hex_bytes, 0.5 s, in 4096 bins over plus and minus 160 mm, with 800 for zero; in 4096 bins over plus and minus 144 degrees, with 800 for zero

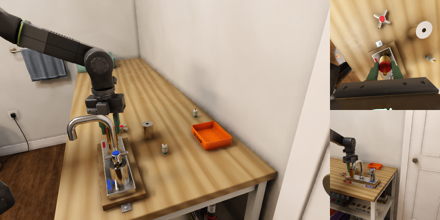R -196 354 592, 0 100 0, 100 0 0, 34. Camera 1262, -2 44 90, 100 5 0

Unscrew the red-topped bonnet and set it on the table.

7F77FE7F67F98004A4C7A
